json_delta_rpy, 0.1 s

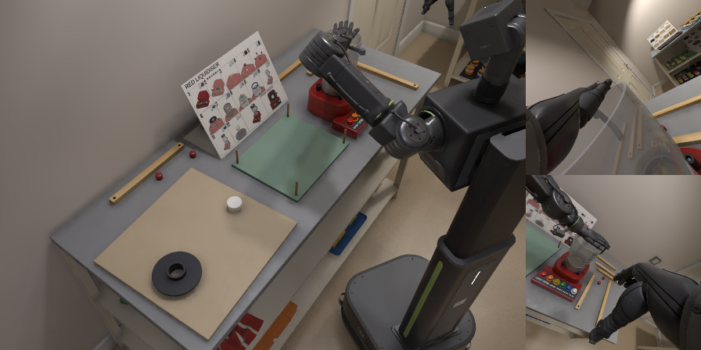R 449 -155 1286, 0 0 -100, 94 35 0, 81, tips 13 -10 103, 18 88 105, 3 90 105, -11 90 102, -24 88 86. L 649 42 1114, 37 -28 -89, -71 53 -46, 25, tips 47 -87 62, 22 -121 81, 3 -129 86, -15 -121 82, -33 -103 71. Base. Camera -588 881 2051, 62 -25 -74, -39 -92 -1

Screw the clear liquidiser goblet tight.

{"right": {"position": {"x": 0.0, "y": -0.4, "z": -0.1}}, "left": {"position": {"x": 0.0, "y": 0.3, "z": -5.7}}}
